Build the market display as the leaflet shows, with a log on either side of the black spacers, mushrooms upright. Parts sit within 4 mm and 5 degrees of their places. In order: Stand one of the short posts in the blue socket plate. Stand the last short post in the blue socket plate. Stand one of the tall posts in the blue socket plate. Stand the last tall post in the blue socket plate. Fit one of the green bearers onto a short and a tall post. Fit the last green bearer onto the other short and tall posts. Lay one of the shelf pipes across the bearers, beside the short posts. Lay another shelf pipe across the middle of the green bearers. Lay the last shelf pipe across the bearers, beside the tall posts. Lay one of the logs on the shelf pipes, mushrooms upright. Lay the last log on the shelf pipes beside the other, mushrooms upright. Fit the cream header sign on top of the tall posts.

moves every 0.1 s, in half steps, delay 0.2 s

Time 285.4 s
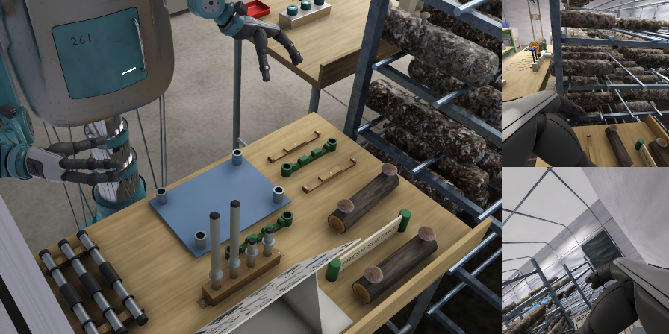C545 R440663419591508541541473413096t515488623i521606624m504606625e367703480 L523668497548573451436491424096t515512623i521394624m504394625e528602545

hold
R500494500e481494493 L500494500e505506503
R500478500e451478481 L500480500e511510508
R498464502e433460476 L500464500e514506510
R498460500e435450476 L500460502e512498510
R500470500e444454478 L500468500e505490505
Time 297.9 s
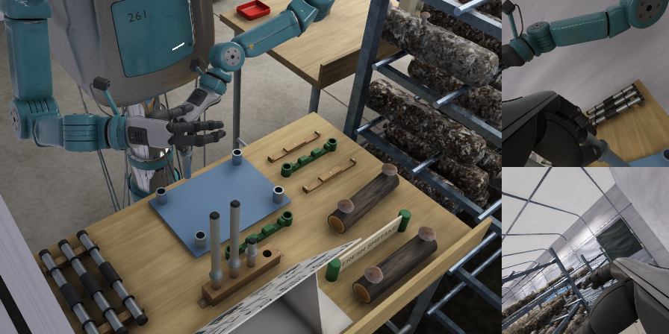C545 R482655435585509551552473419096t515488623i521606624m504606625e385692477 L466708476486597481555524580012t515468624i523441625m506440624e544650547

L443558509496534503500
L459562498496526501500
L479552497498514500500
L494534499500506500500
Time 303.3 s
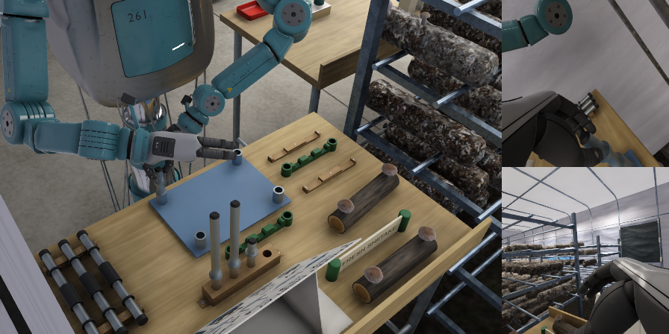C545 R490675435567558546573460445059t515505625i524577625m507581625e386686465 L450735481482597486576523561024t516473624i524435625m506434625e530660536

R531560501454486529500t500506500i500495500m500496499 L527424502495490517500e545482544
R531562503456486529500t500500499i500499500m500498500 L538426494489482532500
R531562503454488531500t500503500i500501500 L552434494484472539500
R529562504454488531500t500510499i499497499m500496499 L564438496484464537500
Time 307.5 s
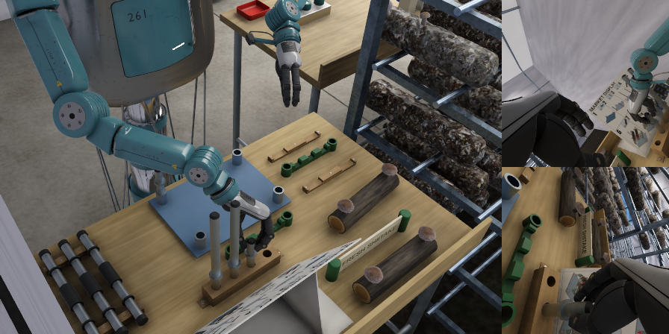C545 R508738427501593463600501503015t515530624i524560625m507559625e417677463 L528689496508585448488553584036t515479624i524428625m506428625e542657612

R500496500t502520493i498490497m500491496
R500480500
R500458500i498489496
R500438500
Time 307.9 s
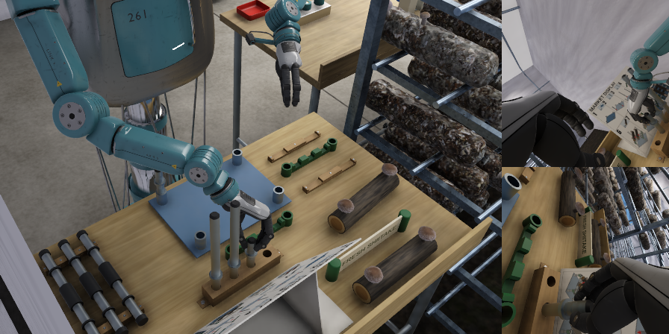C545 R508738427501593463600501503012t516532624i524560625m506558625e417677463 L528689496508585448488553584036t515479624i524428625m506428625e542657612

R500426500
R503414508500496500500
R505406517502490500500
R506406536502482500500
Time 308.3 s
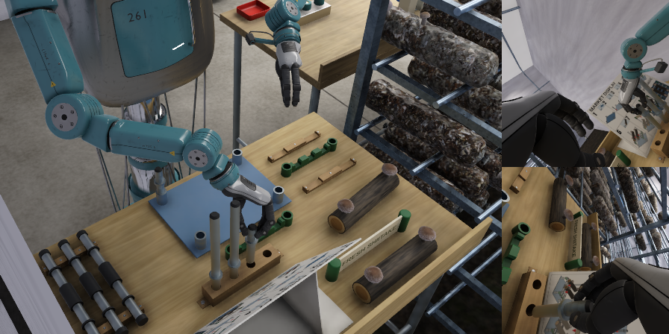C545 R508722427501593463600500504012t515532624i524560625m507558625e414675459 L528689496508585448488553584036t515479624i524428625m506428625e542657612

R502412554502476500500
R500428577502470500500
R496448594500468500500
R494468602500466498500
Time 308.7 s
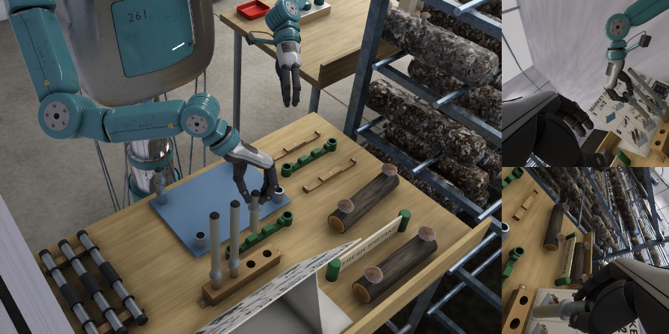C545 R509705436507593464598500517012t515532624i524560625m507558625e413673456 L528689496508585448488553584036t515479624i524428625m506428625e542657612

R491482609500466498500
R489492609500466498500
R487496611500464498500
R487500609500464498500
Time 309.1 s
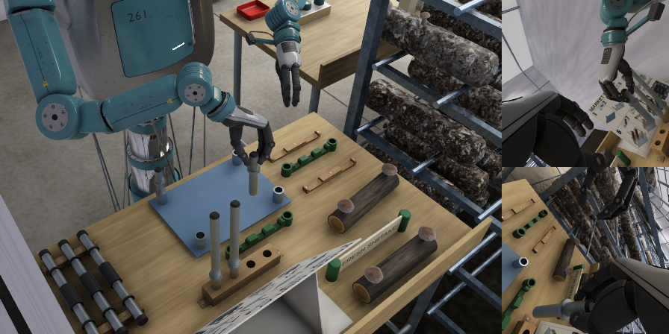C545 R507699458516593466591499541012t515532624i524560625m507558625e411674456 L528689496508585448488553584036t515479624i524428625m506428625e542657612

R486502607500464498500
R486506607500464500500
R486512607500462500500
R484522604500462500500
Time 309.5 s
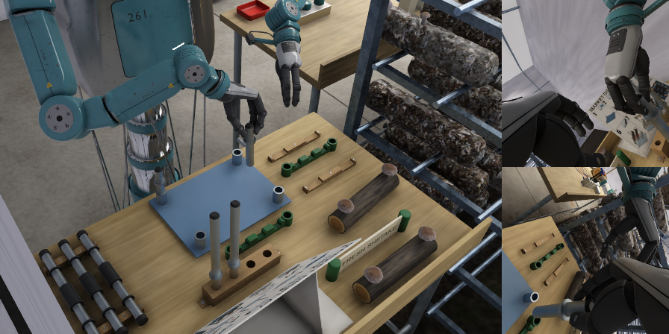C545 R505699481526592471577498563012t515532624i524560625m507558625e410677459 L528689496508585448488553584036t515479624i524428625m506428625e542657612

R483532600500462500500
R482548592500464502500
R483562584498464502500
R484574567498468502500
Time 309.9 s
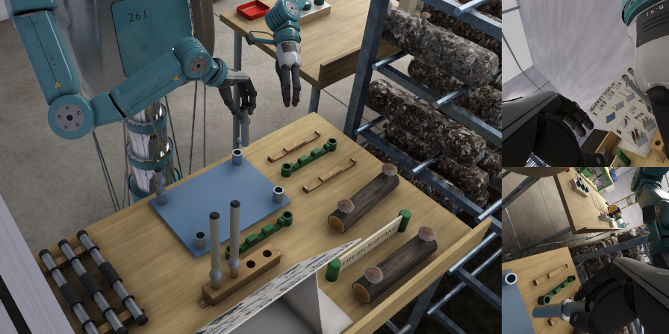C545 R502704503533592479557499582012t515532624i524560625m507558625e412680464 L528689496508585448488553584036t515479624i524428625m506428625e542657612

R484578553501474504500
R489564532502484502500
R496544513
R498524502500498500500
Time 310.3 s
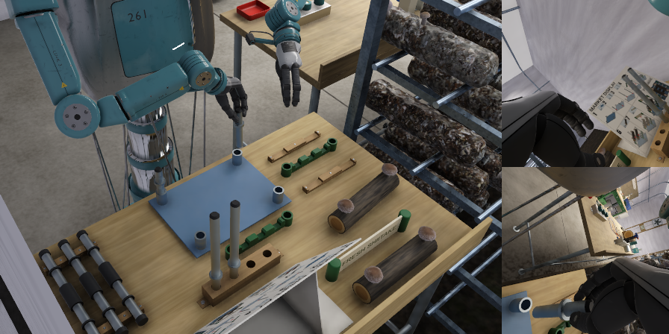C545 R499720517535593485538500592012t516532624i524560625m507558625e412683469 L528689496508585448488553584036t515479624i524428625m506428625e542657612

hold
hold
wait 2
Rt503518494
hold
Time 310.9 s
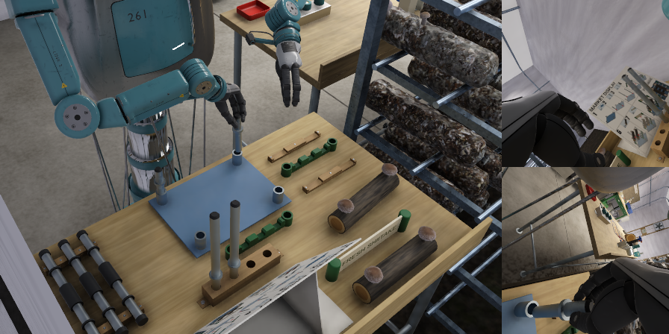C545 R498724518535592486537500593012t515532624i524560625m507558625e411684470 L528689496508585448488553584036t515479624i524428625m506428625e542657612

hold
Rt502519493
Rt501519493
hold
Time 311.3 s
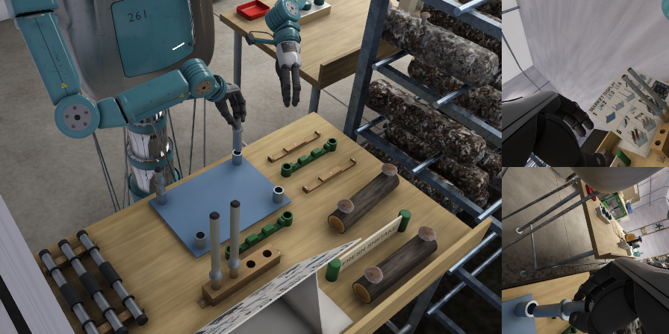C545 R498724518535592486537500593012t516532624i524560625m507558625e411684470 L528689496508585448488553584036t515479624i524428625m506428625e542657612

hold
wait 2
R498502502
R497504505
R495504507
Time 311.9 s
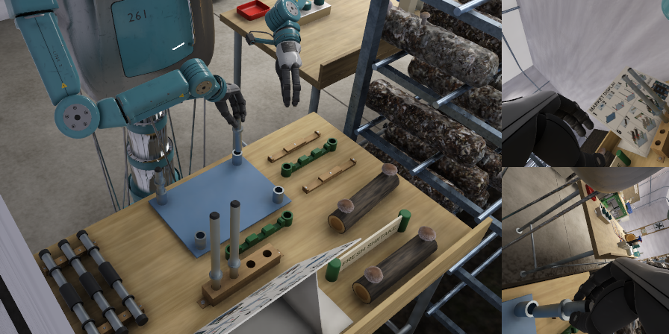C545 R498724518535592486537500593012t516532624i524560625m507558625e411684470 L528689496508585448488553584036t515479624i524428625m506428625e542657612

R495506507
R497510505
R498516500
R500518500
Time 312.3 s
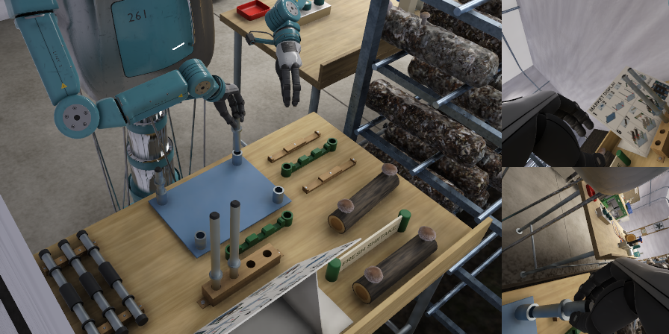C545 R497726519535593486537500593012t516532624i524560625m507558625e410685471 L528689496508585448488553584036t515479624i524428625m506428625e542657612

R502518500
R506520497503500504500
R509524495505500507500
R507526495
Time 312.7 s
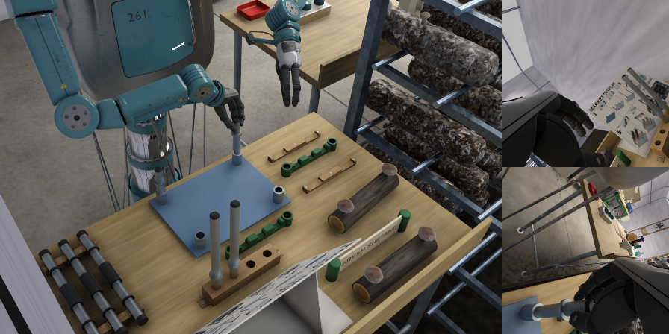C545 R497729519535593486537500593012t516532624i524560625m507558625e410686472 L528689496508585448488553584036t515479624i524428625m506428625e542657612

R502528498
R498524500500500502500
R500518500
R500510500
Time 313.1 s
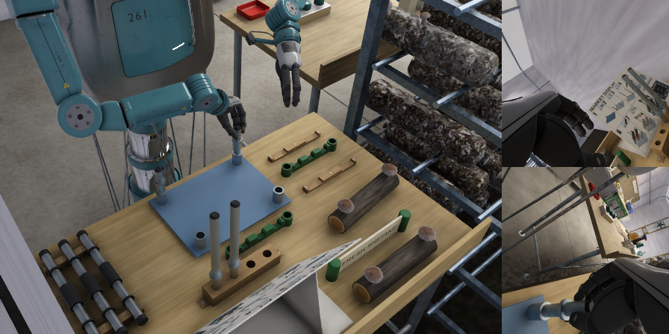C545 R498735518532594488537499593012t516532624i524560625m507558625e411686473 L528689496508585448488553584036t515479624i524428625m506428625e542657612

R500504500
hold
hold
R500500500t502514495i498492497m500493497 L509502505500490500500
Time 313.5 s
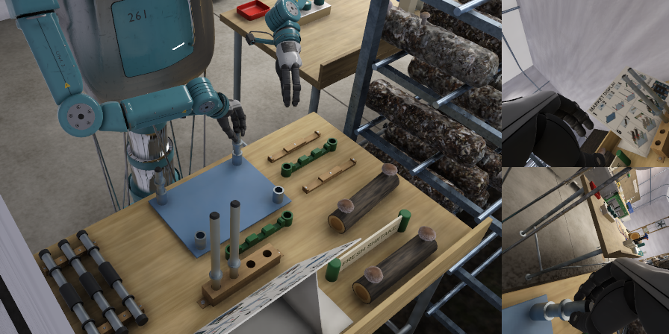C545 R498737518531594488537499593012t516532624i524560625m507558625e412686473 L528689496508585448488553584036t515479624i524428625m506428625e542657612

Rt501505499i499497499m500498499 L522504511502478502500
Rt500499500i500501500m500501500 L543506518504464501500
Ri500501500m500501500 L561508525506456501500
Rt500499500i500502500m500502500 L571510529507452503500e490512504
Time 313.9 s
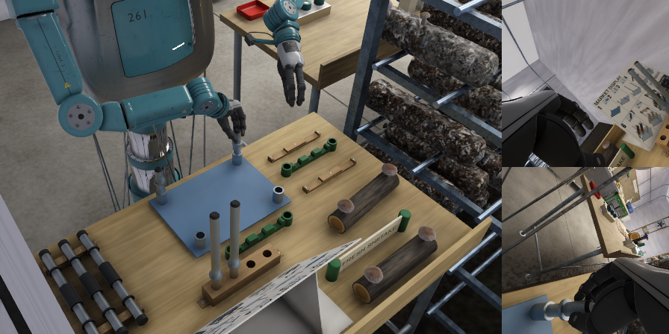C545 R498737518532594488537499593013t516531624i524560625m507558625e412686473 L532690498513585450478552583036t515479624i524428625m506428625e541659612

R500498500t500498500i500502500m500502500 L571510529507452503500e494512499
R494482503t500494500i500506500m500507500 L558508523504462501500
R486462504500502500500t499489500i500511500m500514500 L539506516504476499500
R480442501502504500500t499490500i500511500m500513500 L520504509502488500500
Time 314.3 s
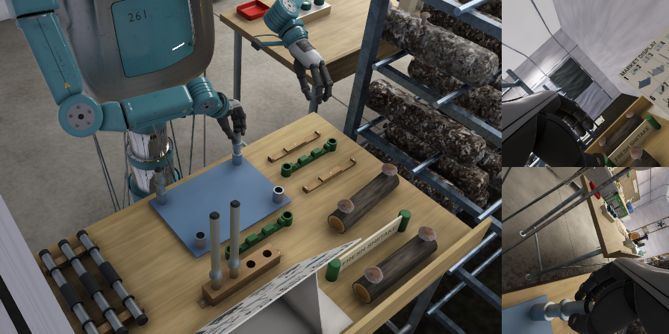C545 R498737519531594488537499593018t516529624i524563625m507561625e412686473 L547692504526588460450548573036t515479624i524428625m506428625e539661613

R479432493504510499500t500494500
R487438470512526498500
R494450446520540497500
R495462432524548496500
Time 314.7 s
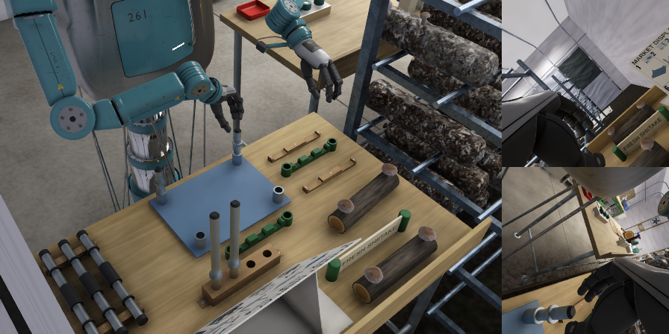C545 R494724518531594489542497591041t515519624i524575625m507575625e409685470 L550693506529588463445547569036t515479624i524428625m506428625e538663613

R494470424524552496500
R487472419524552496500e434512506
R480472414523552494500
R472474411523552494500
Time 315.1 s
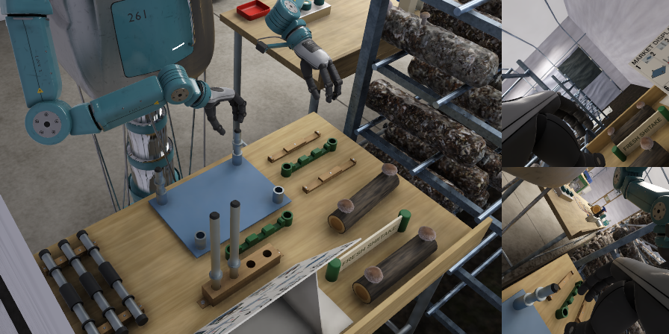C545 R493715501531595495574480564042t515518624i524575625m507575625e394687468 L550693506529588463445547569036t515479624i524428625m506428625e538663613

R465474406522552497500
R459474405522550497500
R457474406524550496500
R458478409524552496500
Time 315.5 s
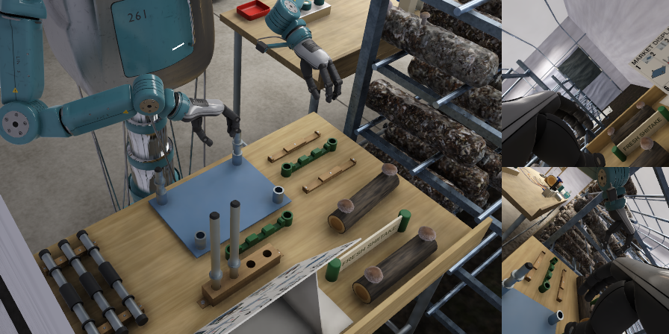C545 R486709482533595499591469528042t515518624i524575625m507575625e379687469 L550693506529588463445547569036t515479624i524428625m506428625e538663613

R462480415524552496500
R468480422524552496500
R472482425522552497500
R477486431522552497500
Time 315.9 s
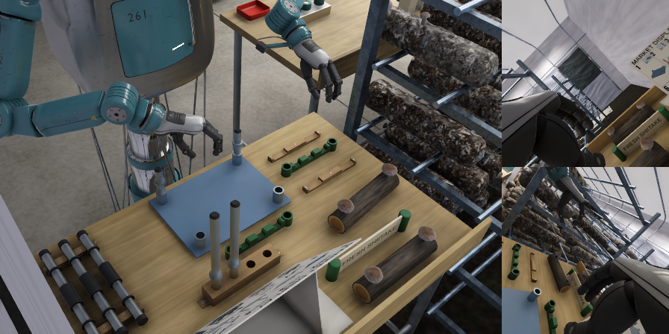C545 R478705465535593503593465492042t515518624i524575625m507575625e370687471 L550693506529588463445547569036t515479624i524428625m506428625e538663613

R480488434524552496500
R484486438524552496500
R487486441524552496500
R491488441524552496500
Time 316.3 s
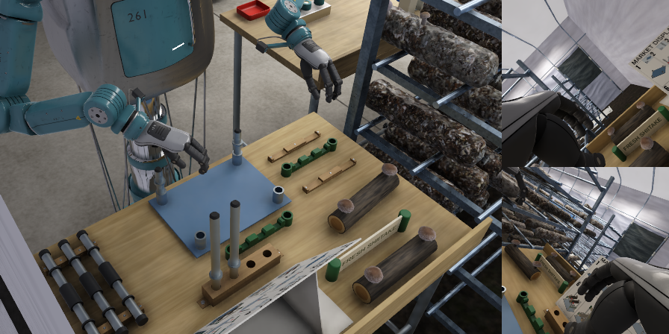C545 R473702451540592505581468452042t515518624i524575625m507575625e368689478 L550693506529588463445547569036t515479624i524428625m506428625e538663613

R495488440524552496500e556522532
R498486436522552497500
R502486433522552497500
R509484426524552496500e561496474
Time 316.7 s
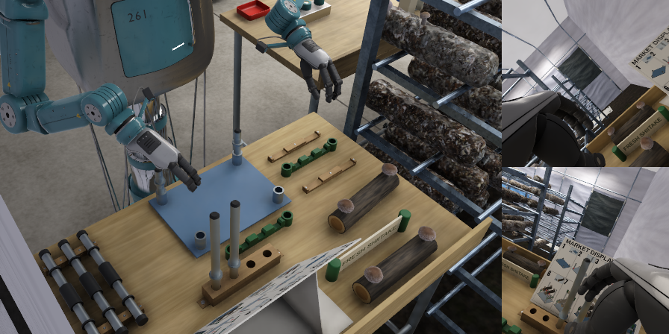C545 R472699438544589506556477420042t515518624i524575625m507575625e377693484 L550693506529588463445547569036t515479624i524428625m506428625e538663613

R514482421524552496500e554482445
R521480416522548497500e555474435 L500500500
R528484421518542497500e553468435
R528498443512530498500e537474454
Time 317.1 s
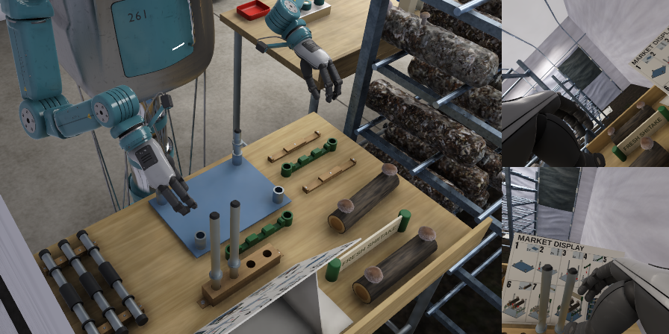C545 R474696422549587503521492403042t515518624i524575625m507575625e390693480 L550693506529588463445547569036t515479624i524428625m506428625e538663613

R521512468506516499500e518484473
R512512488502506500500e504492489
hold
hold
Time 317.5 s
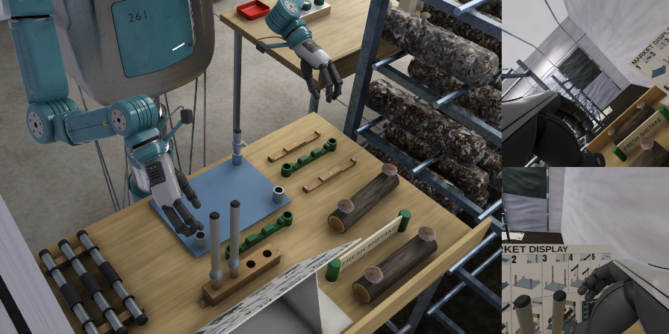C545 R479696411550587502502500400042t515518624i524575625m507575625e398687469 L550692506529588463445547569036t515479624i524428625m506428625e538663613

hold
R512522502
R525544502
R531556503e502500498
